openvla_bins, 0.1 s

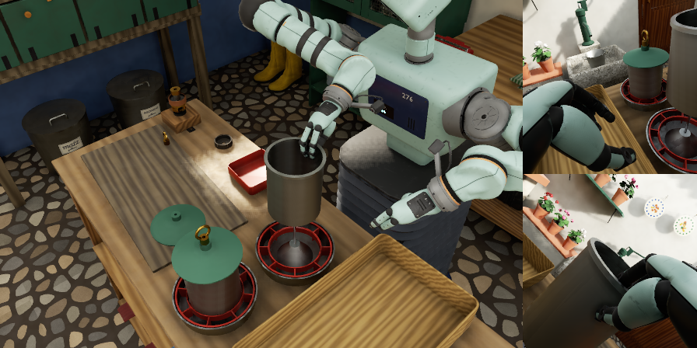R 110 -42 996, -22 90 38, -65 15 -74, 0, tips 10 33 104, 17 44 104, 1 43 106. L 234 85 901, -31 32 90, 79 -44 43, 23, tips 12 -14 105, 13 -64 105, 5 -36 62. Base. Camera 936, -5 -74 -67

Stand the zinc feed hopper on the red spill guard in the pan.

128 128 128 128 128 128 0 128 128 128 128 128 128 128 128 128 128 128 128 128 128 128 73 128 128 128 128 128 128 128 128 128 128 128 128
